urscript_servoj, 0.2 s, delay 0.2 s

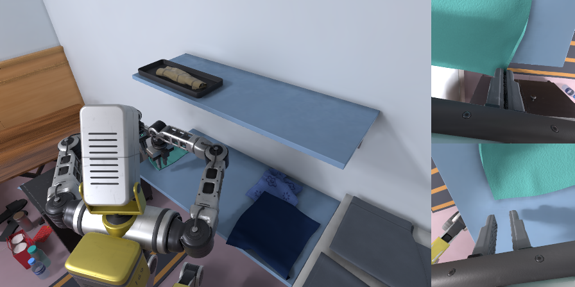R joints 99 2 -90 75 -82 86 15, 455 82 54, 5 10 -99, 85 -52 -1, 20. L joints 94 36 -88 70 98 -94 -88, 540 213 37, -5 -10 -99, -83 55 -1, 2. Torso joints 185. Base. Camera -331 -388 873, 75 20 -63, 24 -97 -3
servoj([1.7311, 0.0272, -1.5748, 1.3106, -1.4364, 1.4975, 0.2674]) # right
rq_move(208) # right
servoj([1.6458, 0.6216, -1.5398, 1.2235, 1.7106, -1.6467, -1.5439]) # left
rq_move(249) # left
set_torso([0.185])
set_base([0.000, 0.000, 0.0000])

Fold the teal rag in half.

servoj([1.6904, -0.0448, -1.5958, 1.2276, -1.4764, 1.4432, 0.2207]) # right
servoj([1.6318, 0.6423, -1.5300, 1.2330, 1.7241, -1.6379, -1.5293]) # left
rq_move(254) # left
set_base([0.000, 0.000, -0.0004])
